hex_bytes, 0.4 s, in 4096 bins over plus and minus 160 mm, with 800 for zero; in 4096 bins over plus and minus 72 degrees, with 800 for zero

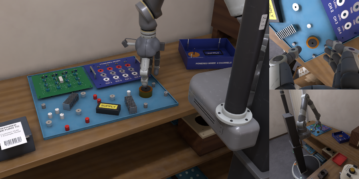R 55 652 1108, 1 100 0, 21 0 98, 78, tips 0 -55 176, 30 46 178, 0 46 178, -30 46 178. Base. Camera 1549, 0 55 84, 100 0 0

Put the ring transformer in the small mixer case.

8567A58CE7FE7FB8D08DC8008368008007E68008007E68008007E6800800800800
